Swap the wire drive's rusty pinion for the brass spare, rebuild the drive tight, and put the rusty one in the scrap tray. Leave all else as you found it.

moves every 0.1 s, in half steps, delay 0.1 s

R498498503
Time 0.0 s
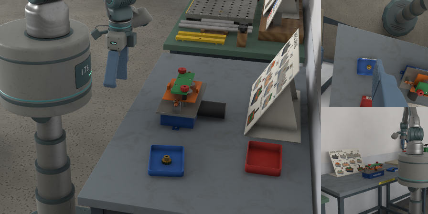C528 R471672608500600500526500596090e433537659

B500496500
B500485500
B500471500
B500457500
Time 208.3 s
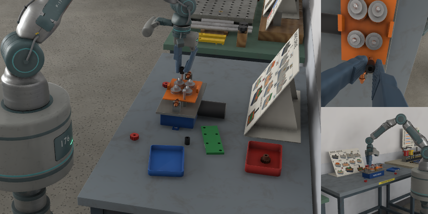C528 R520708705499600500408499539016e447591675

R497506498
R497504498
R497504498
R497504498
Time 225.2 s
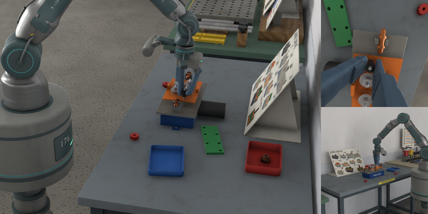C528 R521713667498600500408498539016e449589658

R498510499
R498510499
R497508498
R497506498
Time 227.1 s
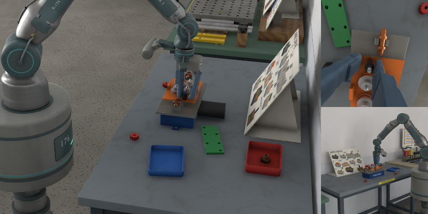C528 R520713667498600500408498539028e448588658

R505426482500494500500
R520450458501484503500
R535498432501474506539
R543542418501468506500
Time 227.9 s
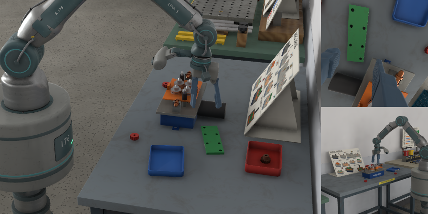C528 R533718644493600500401493508067e460598648

R525582450499482502500
R516572465500486500500
R510554478498490499500
R504530491
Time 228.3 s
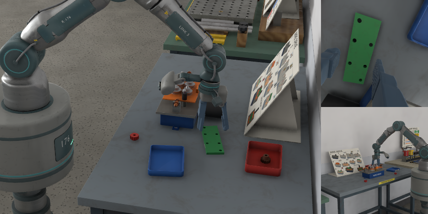C528 R538733636491600500400491497067e469609644

hold
hold
hold
R498512499
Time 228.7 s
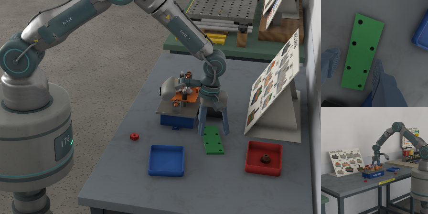C528 R538734636491600499400491496067e470610644

R498524499
R498530499502502501500
R498524499
R500516500
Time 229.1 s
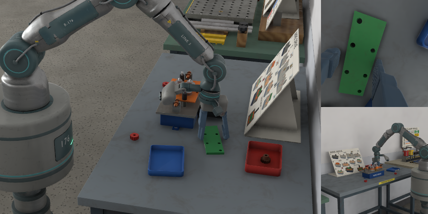C528 R538740636491600500400491497067e472613643

R503504499
hold
R500496500
R498496499501500498460
R498498499501500498460
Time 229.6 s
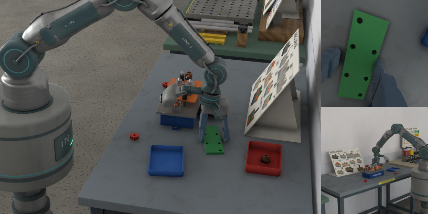C528 R539741636491600500400491497067e473614643

R498498499500500500460
R497498501500500500460
R497494501498500499490
R497480501500498500490
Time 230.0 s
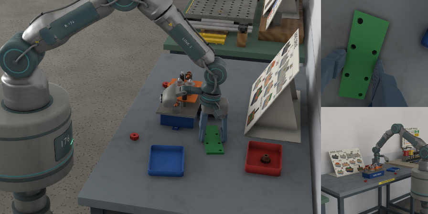C528 R539741636492600500400492497057e473614643

R498462499500498500490
R498452499
R498456499
R497472501
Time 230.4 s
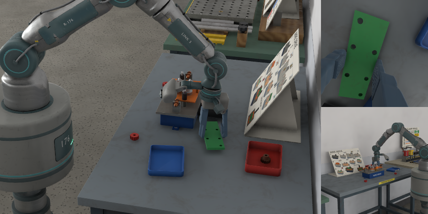C528 R539733636491600500400491496057e470610643

R498486499
hold
hold
R496478502
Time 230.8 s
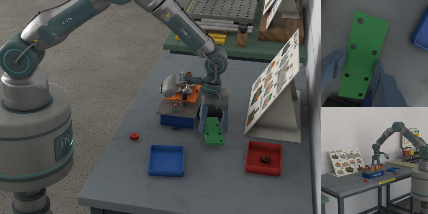C528 R539732636491600500400491496057e469609643

R497458505500502500500
R492430512
R488416523500504500500
R479414544501506498500
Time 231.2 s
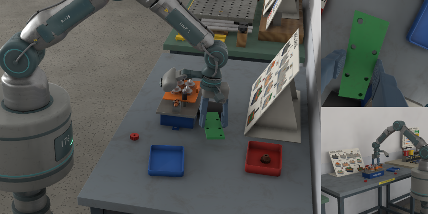C528 R538723637491600500400491497057e464603645

R470426564500510500500
R463438579500512500500
R461448586500512500500
R457460589502512501500
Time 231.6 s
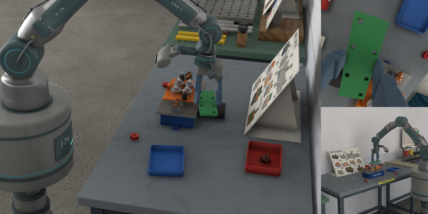C528 R532709651492600500400492505057e455593652

R456470590502514501500
R456482593503514499500
R455490595503514499500
R457496591503512499500
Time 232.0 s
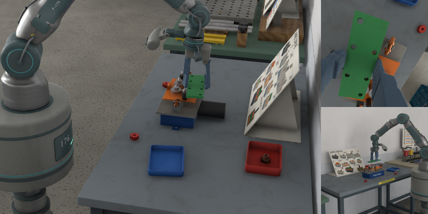C528 R523704670492600501401492515057e448588660

R460500584502512501500
R471508560502510501500
R482514536
R491510513
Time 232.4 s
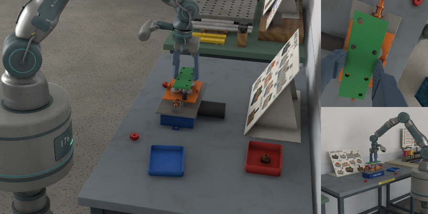C528 R516705685492600502403491522057e446587666

R495502504
hold
hold
hold
R497498498
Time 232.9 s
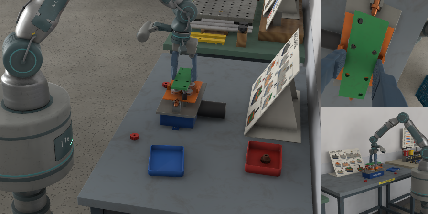C528 R515707687491600502403491522057e446587666

R497502498
R497506498
R497506498
R497506498
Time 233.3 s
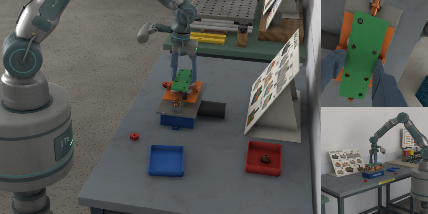C528 R515708687491600502403491522057e446588666

R498506499
R498508499
R497510498498502499500
R498508499
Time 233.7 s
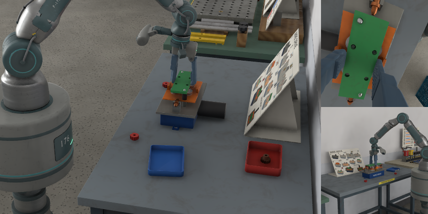C528 R515711687492600502403491523057e447589666

R497504498
hold
R498496499500500500500
hold
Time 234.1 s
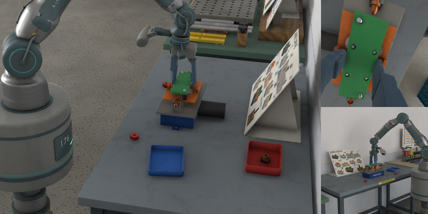C528 R515711687493600502403492523057e447588666

hold
hold
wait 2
R497498498500500500511
hold
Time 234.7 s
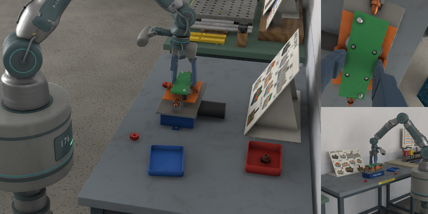C528 R515711687492600502403492523057e447588666

hold
hold
hold
R494486501500498500500
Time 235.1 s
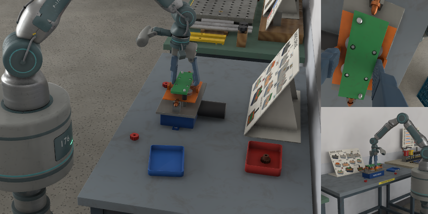C528 R515711686492600502403492523068e447588666

R492468505
R490460527501486498500
R485466557502472497500
R482480583502460497500
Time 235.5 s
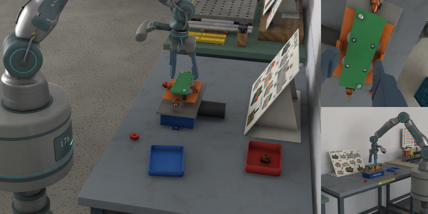C528 R514705692493600502401493513068e443586668

R482492593501456496472
R483508596502454494500
R482520593503454495500
R482536586502456497500
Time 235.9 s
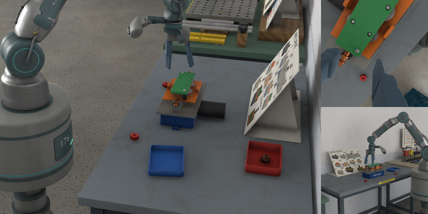C528 R510706712496600501402496480051e442588677

R484550580501460496500
R484566573501464496500
R485572567502468497500
R487572561502470497500
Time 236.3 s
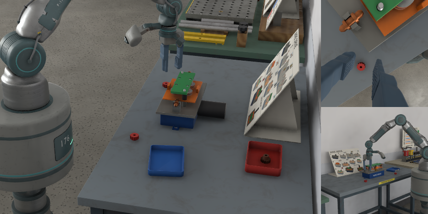C528 R507719728498600500411498455040e446595688

R489568557502472497500
R489554546501478498500
R491538532501484498500
R495520516
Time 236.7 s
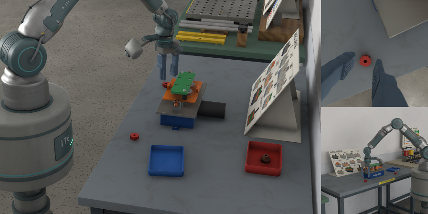C528 R506731738499600500419499441040e449602696

R496506507501496498500
hold
hold
R499514497
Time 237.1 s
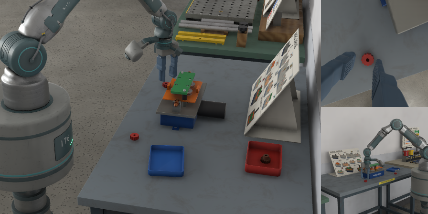C528 R505732739500600500421500439040e449603697

R499528497
R498536499
R498532499
R500518500
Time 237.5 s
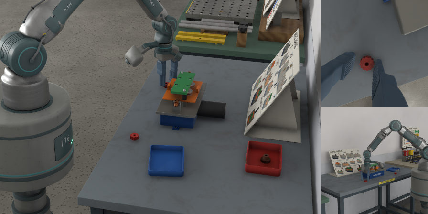C528 R506739739500600500420500439040e452607699

R502504501
hold
hold
R498498499500502500460
hold
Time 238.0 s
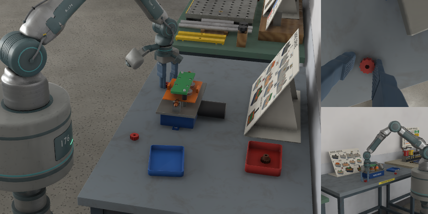C528 R506740739500600500420500439040e452608699

R498498499500500500500
hold
hold
hold
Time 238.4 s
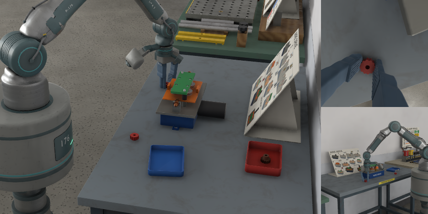C528 R506740739500600500420500440026e453608699

R498492499
R498478499
R498462499
R497456498
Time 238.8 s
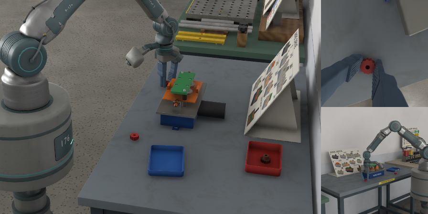C528 R506736739500600500420500440026e451606698

R497458498
R498472499
hold
hold
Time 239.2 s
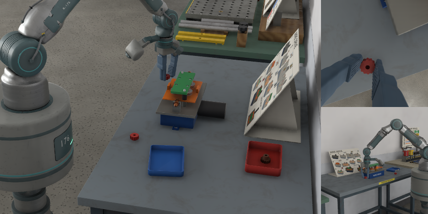C528 R506732739500600500420500440026e449603697

hold
R502482487501490498500
R509464472501480498500
R518444454500466500500
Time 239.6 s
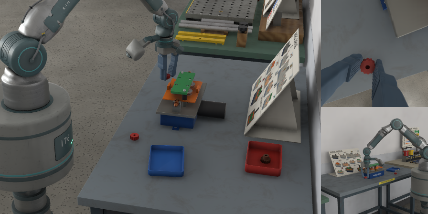C528 R508727736500600501426501432026e449601695

R522432440499454502500
R527424429499446502500
R529422426498444499500
R531424423498442499500
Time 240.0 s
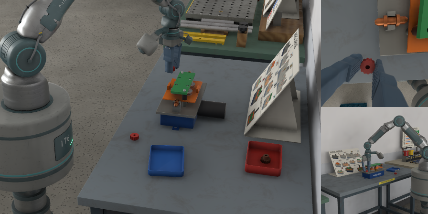C528 R514712722500600501458501409026e446594685

R532430421498438499500
R534450415498434499500
R534474415498434499500
R526498434498450499500
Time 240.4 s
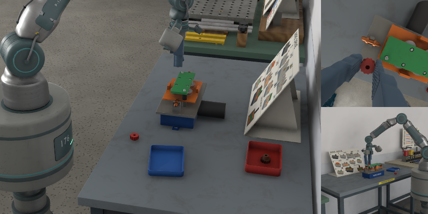C528 R521704707500600501498500400026e446590675

R516510458498468499500
R505510482498484499500
hold
hold
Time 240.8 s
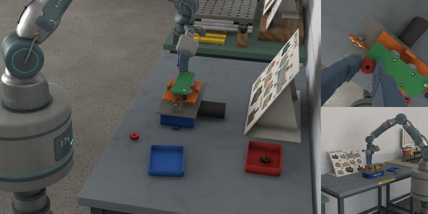C528 R523706701500600500513500401026e448590673

hold
hold
R498502499
R499506497
R499508497
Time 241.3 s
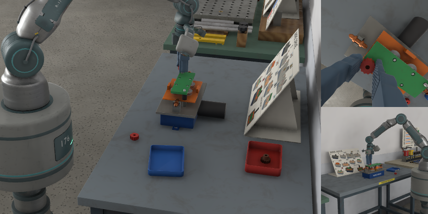C528 R523706701500600500513500401026e448591674

R498506499
R497496498
hold
hold
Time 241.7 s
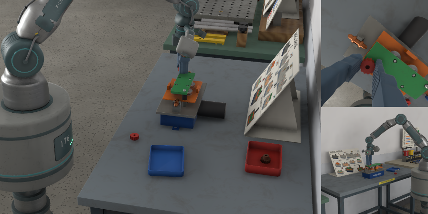C528 R523707701500600500513500401026e448591674

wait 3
R491498499501548498500
R487498498501598498500
R484498502502622501500
R485498505502622504500
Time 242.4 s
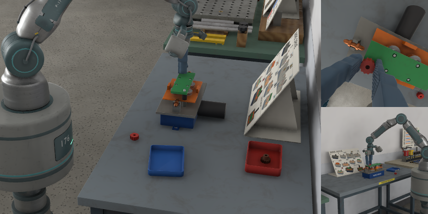C528 R522707701501600500469500405026e447590674

R487498508503622502500
R491498511502622501500
R492498512502624501500
R497498512503624499500
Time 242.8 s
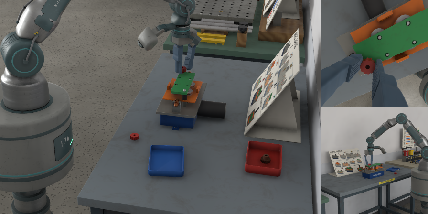C528 R519707703500600499407500464026e446590675

R500498514503622499500
R503498514501622498500
R507498512501624498500
R508498510501624498500
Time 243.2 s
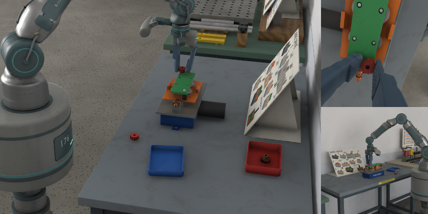C528 R519707706499600499413500550026e447591676

R512498508502622497500
R514498504502622497500
R514498500499624497500
R514498497499624497500
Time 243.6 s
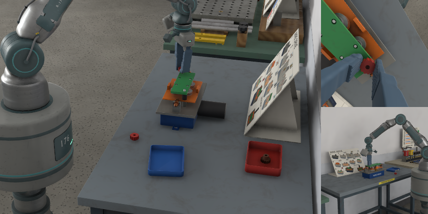C528 R522707708499600500484499599026e449592677

R513498494499622497500
R513498492499622497500
R510498488497622498500
R509498487497624498500
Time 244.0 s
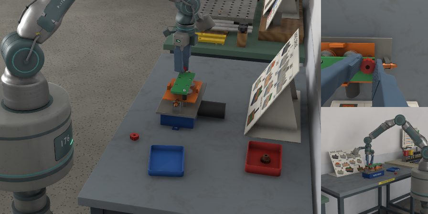C528 R524707707499600501567500575026e450593676

R505498484498624499500
R502498482497622501500
R499498483497622501500
R495498482497622501500
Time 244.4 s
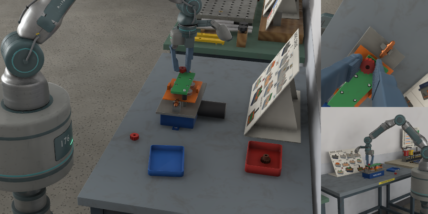C528 R526707704500600501599500484026e450593675

R492498483499624502500
R490498486499616502500
R492498490498574503500
hold
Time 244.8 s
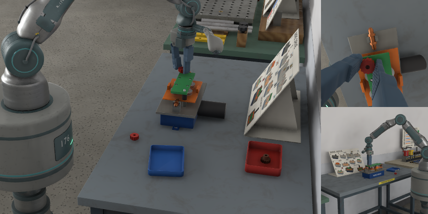C528 R525707702501600501563500422026e449592674

hold
hold
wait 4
R497496498500500500514
hold
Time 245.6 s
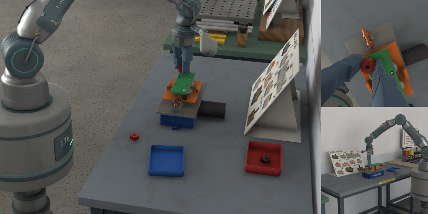C528 R525707702500600500559500419026e449592674

hold
hold
R500498500500482500500
R506498502500436500500
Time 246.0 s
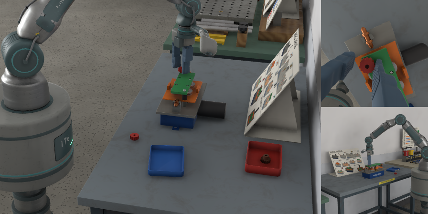C528 R525707702500600500562500422040e449592674

R510498507500396500500
R508498510501378498500
R503498514503376499500
R497496515500376500500
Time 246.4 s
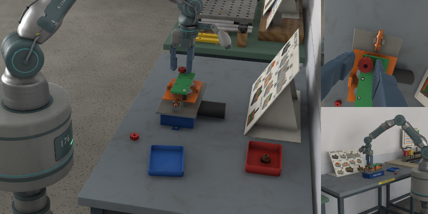C528 R527708704500600500600500491040e451593675

R496496517500376500500
R492496516501378498500
R487498513503378499500
R483496511502378501500
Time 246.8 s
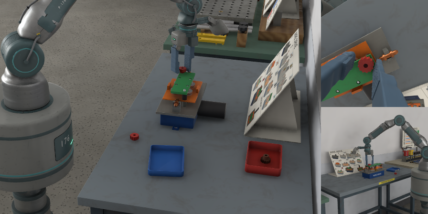C528 R525708708500600500561500579040e450593677

R481496507500376500500
R481498504500376500500
R479498499502378501500
R482496495501378503500
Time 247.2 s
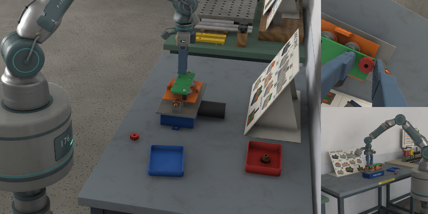C528 R522708709501600500488500599040e448592677

R482496491500378500500
R483498489500378500500
R484498485499378502500
R489498483499376502500
